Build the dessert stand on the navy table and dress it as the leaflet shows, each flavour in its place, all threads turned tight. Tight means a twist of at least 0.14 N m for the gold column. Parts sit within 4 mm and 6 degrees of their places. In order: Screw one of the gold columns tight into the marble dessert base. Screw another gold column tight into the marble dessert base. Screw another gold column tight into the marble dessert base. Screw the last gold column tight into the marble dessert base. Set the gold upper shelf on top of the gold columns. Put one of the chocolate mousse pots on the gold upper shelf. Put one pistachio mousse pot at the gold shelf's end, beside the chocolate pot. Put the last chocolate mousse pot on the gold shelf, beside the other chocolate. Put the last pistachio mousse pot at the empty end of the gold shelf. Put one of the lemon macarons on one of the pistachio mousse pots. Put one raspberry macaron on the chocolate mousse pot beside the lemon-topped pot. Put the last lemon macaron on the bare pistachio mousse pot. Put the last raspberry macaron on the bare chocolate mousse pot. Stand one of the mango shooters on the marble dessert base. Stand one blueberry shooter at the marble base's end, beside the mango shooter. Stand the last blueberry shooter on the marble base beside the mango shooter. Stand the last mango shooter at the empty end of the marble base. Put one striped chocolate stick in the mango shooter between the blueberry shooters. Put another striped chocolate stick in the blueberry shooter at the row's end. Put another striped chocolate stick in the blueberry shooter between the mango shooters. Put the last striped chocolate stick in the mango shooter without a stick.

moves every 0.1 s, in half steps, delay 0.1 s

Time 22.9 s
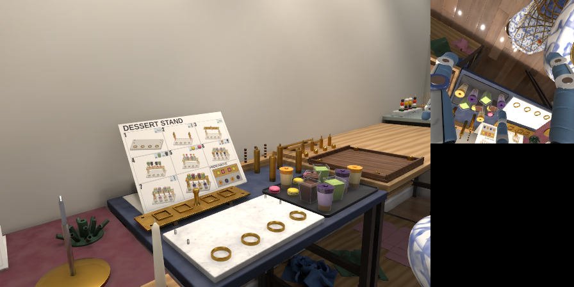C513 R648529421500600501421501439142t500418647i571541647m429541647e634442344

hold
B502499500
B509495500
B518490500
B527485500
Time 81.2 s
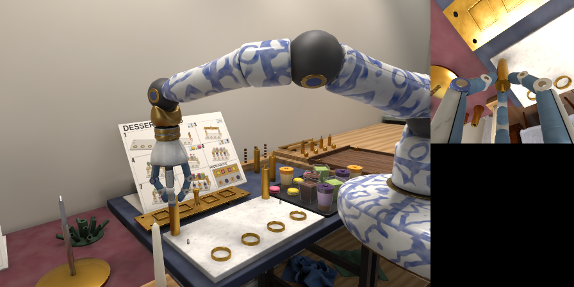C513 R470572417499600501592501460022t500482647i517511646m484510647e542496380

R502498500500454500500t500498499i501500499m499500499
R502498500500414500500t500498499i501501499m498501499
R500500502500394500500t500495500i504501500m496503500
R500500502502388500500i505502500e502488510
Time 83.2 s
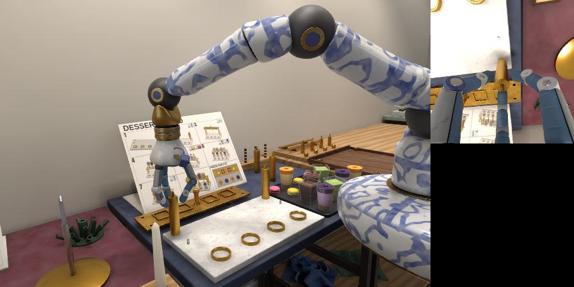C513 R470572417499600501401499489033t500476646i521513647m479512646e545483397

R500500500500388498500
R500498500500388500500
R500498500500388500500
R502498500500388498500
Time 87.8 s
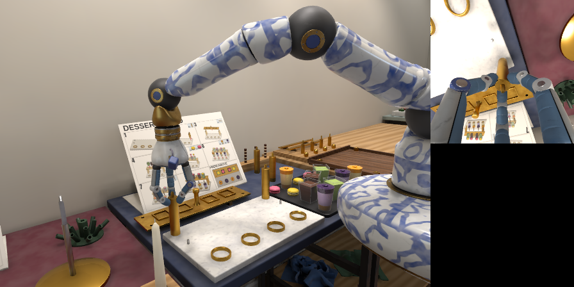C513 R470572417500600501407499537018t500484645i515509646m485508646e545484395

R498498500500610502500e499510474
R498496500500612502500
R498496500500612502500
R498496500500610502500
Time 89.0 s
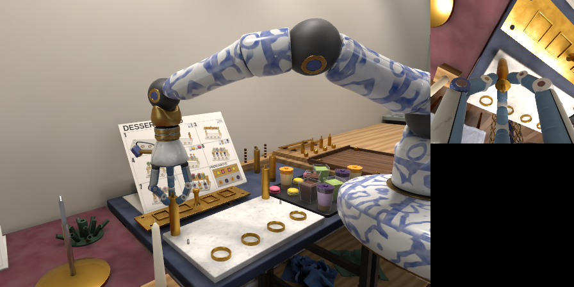C513 R470572417499600501579500562018t500484645i515509646m485509646e543491385

R500496502500548500500t500521488i472483480m527486481
R500496502500544500500t500518491i476486485m523488486e498510490
R500496502500542500500t500520489i472485481m525486482
R500496502500538500500t500523487i468485478m527483480
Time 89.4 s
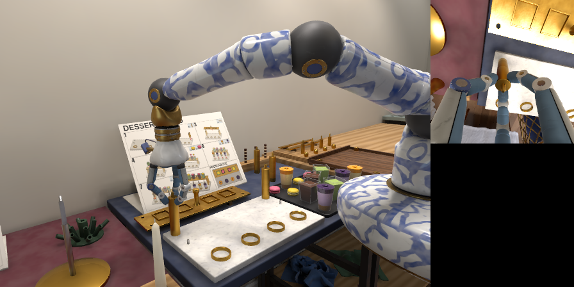C513 R470572417499600501595501531018t500484646i517507646m487510645e543492383

R500496502500534500500t500524486i467485476m527481478
R502496502500534500500i466487476m526479478
R502496502500534500500
R503496504500534500500i465489476m524478479
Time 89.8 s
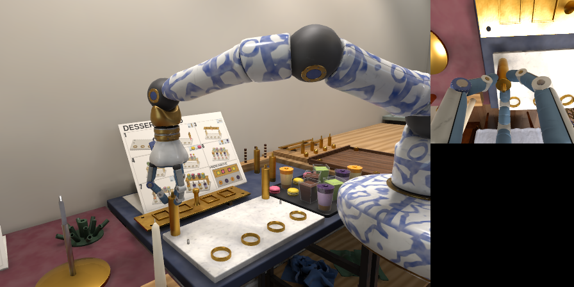C513 R470572417499600501600501505018t500484645i518505646m488512645e543494382

R501496504500532500500
R503496504500534500500i464490476m523477479
R503496504500534500500
R502496502500534500500t501523486i463491475m523475478
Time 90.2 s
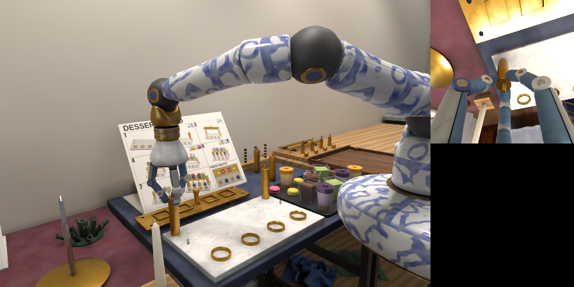C513 R470572417499600501598501482018t500484645i518505646m489513645e543494382

R502496502500532500500
R502496502500520500500t501523486i462493476m522473478
hold
Rt501523486i463495476m521471478
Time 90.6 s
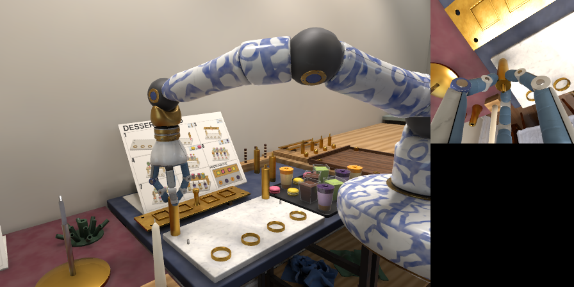C513 R470572417499600501593501462018t500484645i517504646m489514645e543495381

R502496502500502500500t501523486i462496476
Rt501518490i469494482m520477483
R502496500500494500500t500506497i490498496m507492496
R502496500500484500500t500499500i501500500m501500500
R502496500500472500500t500499500i501501500m499500500e500502498
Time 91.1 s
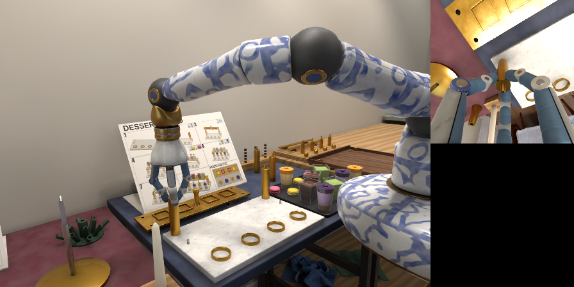C513 R470572417499600501594501467020t500483646i518504646m488514646e543494381

R502498500500462500500t500499500i501501500m499501500
R502498500502454500500t500499499i501501499m499501499
R500500500502452500500t500496500i503503500m496501500
R500500500500468500500t500495500i503505500m494499500
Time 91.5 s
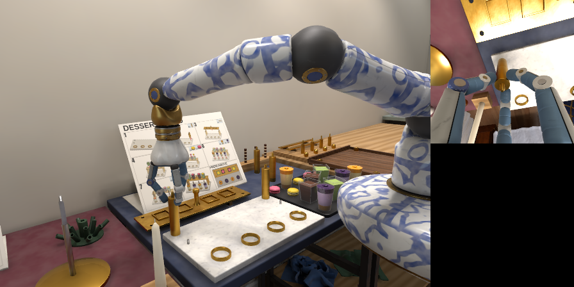C513 R470572417499600501600501493024t500480646i520505646m486515646e543494381

Ri502506501m494498501
R500498500500498500500i500505500
Rm498498500
R500494502t500497500i502503500m496500500
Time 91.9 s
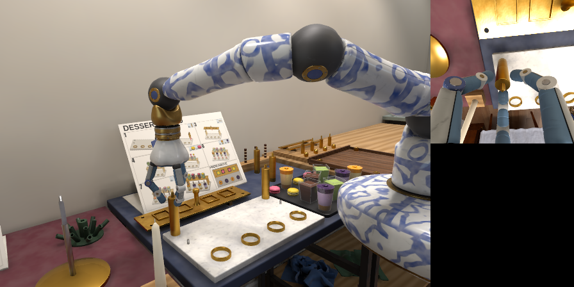C513 R470572417499600501600501503032t500476646i521511646m480513646e543494382

R503470505
R506444511500496500500
R519426531500490500500
R529422553500484498500
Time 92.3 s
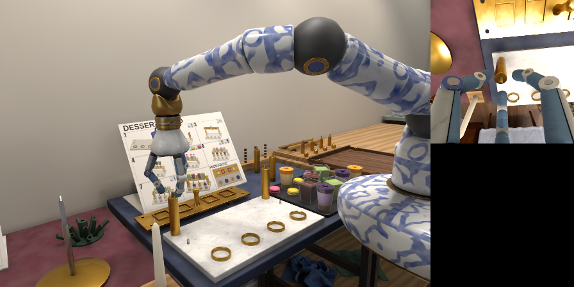C513 R471564419499600502600501505038t500473646i523513647m477513646e544491383

R540430574500474498500
R546442586500466498500
R552454593500460498500e514462540
R553462597500456498500e513470542
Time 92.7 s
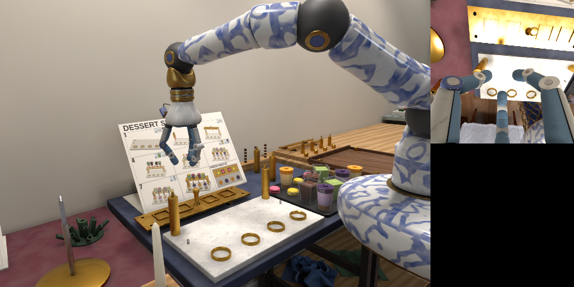C513 R480551435499600501597501525038t500473646i524513647m477513646e548480389

R553468597500450500500
R555472599500446500500
R555474599502442498500
R556478601502440498500
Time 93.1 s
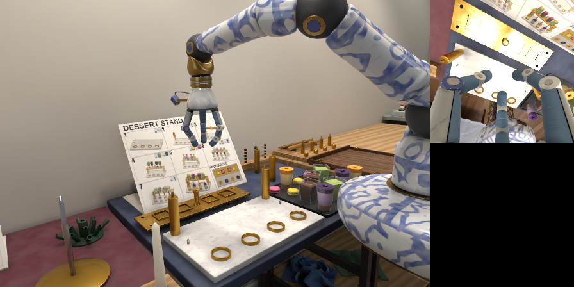C513 R491544455499600501581501558038t500473646i524513647m477513646e551473399

R554482601500438500500
R556484601500436500500
R556486601502434500500e513494561
R556488601502434500500
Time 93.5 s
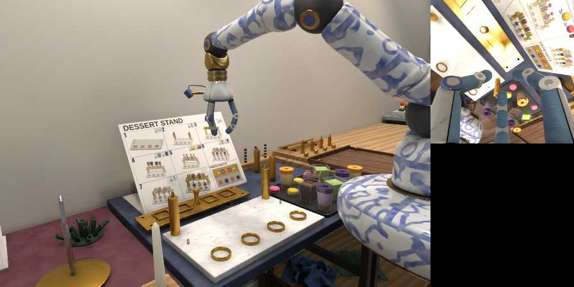C513 R502540476499600501547500588038t500473646i524513647m477513646e555469413

R556490603500434498500
R556492603500434498500
R556496603500436500500
R556500601500438500500
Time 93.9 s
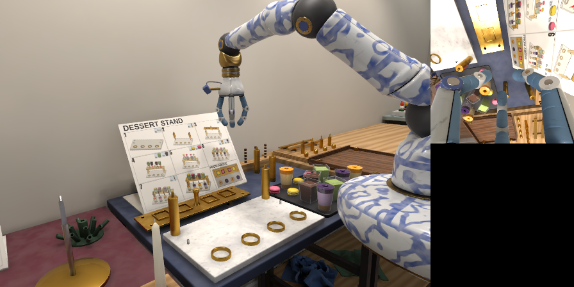C513 R514539498500600501501499600038t500473646i524513647m477513646e558470428

R556504601500440500500
R556510603500444500500
R556518601500448502500
R555528599500452502500
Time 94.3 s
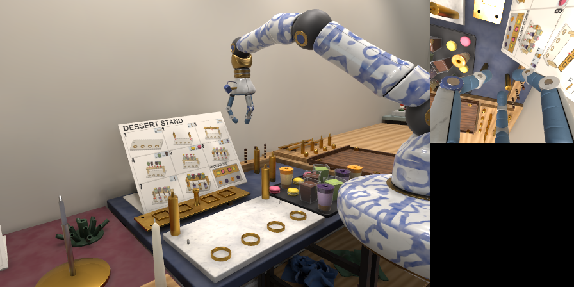C513 R526540519501600500460500592038t500473646i524513647m477513646e562475445

R552540593502458500500
R547554588502466500500
R540572575500474502500
R533586559500480502500
